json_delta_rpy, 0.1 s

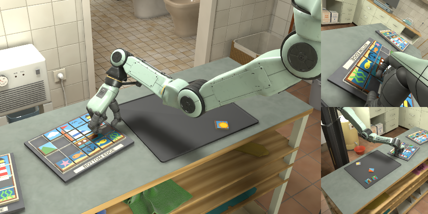R 694 4 23, -12 2 -99, 24 97 0, 26, tips 22 25 129, 22 87 130, 8 54 75, -14 52 67. Base. Camera -22 860 891, 41 -71 -57, -85 -52 4

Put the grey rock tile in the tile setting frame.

{"arm": {"position": {"x": -1.5, "y": -3.2, "z": 5.5}, "rotation": {"roll": 0.0, "pitch": 0.0, "yaw": -0.8}, "grip": 0.26, "index": {"index_x": 0.0, "index_y": 1.2, "index_z": 0.0}, "middle": {"middle_x": 0.0, "middle_y": -0.5, "middle_z": 3.6}, "ring": {"ring_x": 0.0, "ring_y": -1.5, "ring_z": 3.5}}}
